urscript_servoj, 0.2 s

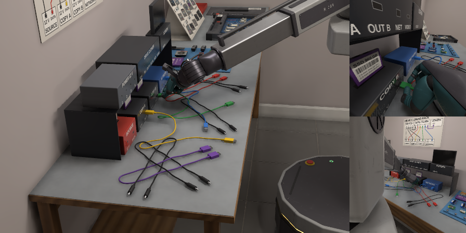R joints -48 73 269 -55 -76 150, 687 461 35, 59 13 -79, 28 -96 5, 0, tips 17 36 105, 18 60 104, 7 32 69, -8 29 63, -17 31 55. Torso joints 697. Base. Camera -49 1918 777, 38 -80 -46, -91 -41 -4
servoj([-0.8446, 1.2767, 0.269, -0.9591, -1.3198, 2.6196])
rq_move(255)
set_thumb([0.017, 0.036, 0.105])
set_index([0.018, 0.060, 0.104])
set_middle([0.007, 0.032, 0.069])
set_ring([-0.008, 0.029, 0.063])
set_little([-0.017, 0.031, 0.055])
set_torso([0.697])
set_base([0.000, 0.000, 0.0000])

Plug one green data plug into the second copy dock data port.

set_thumb([0.019, 0.047, 0.098])
set_index([0.020, 0.052, 0.099])
set_ring([-0.008, 0.029, 0.062])
set_little([-0.016, 0.031, 0.056])
